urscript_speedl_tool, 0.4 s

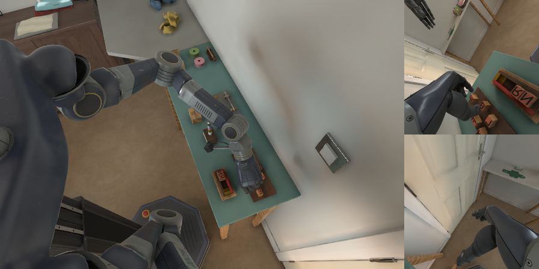R 94 616 -77, 30 87 38, 49 20 -85, 96, tips 15 -12 123, 21 106 124, 4 106 125, -13 107 122, -28 104 102. L 107 786 248, 27 96 2, -7 0 100, 21, tips 16 -22 124, 15 -72 126, 6 -43 74, -10 -40 66, -22 -39 59. Base. Camera 855, -7 86 50, 100 8 0

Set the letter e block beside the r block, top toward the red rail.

speedl(in_tool([0.000, 0.002, 0.000, 0.00, 0.00, 0.00]), a=5) # right
rq_move(0) # right
set_thumb([0.000, 0.000, 0.000]) # right
set_index([0.000, 0.000, 0.000]) # right
set_middle([0.000, 0.000, 0.000]) # right
set_ring([0.000, 0.000, 0.000]) # right
set_little([0.000, 0.000, 0.000]) # right
speedl(in_tool([-0.092, -0.048, 0.030, -0.17, -0.29, -0.53]), a=5) # left
rq_move(199) # left
set_thumb([0.000, 0.000, 0.000]) # left
set_index([0.000, 0.000, 0.000]) # left
set_middle([0.000, 0.000, 0.000]) # left
set_ring([0.000, 0.000, 0.000]) # left
set_little([0.000, 0.000, 0.000]) # left
set_base([0.000, 0.000, 0.000])
